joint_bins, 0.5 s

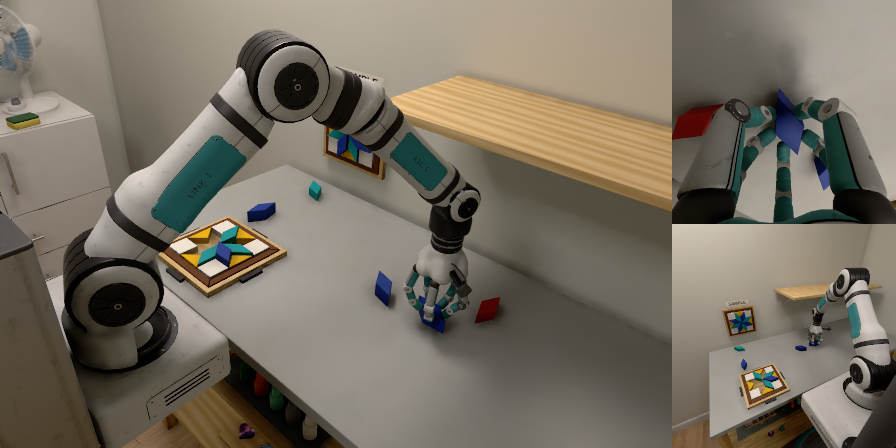R joints 22 38 94 0 47 -112, 593 -213 46, 0 0 -100, 1 100 0, 40, tips 0 -27 146, 30 -9 146, 18 24 146, -16 21 146, -17 -6 146. Torso joints 622. Base. Camera -145 -577 722, 64 56 -52, 68 -74 4

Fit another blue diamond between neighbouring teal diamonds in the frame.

103 88 171 128 125 103 41 128 128 128 128 128 128 128 128 128 128 129 128 128 128 128 128 128 128 128
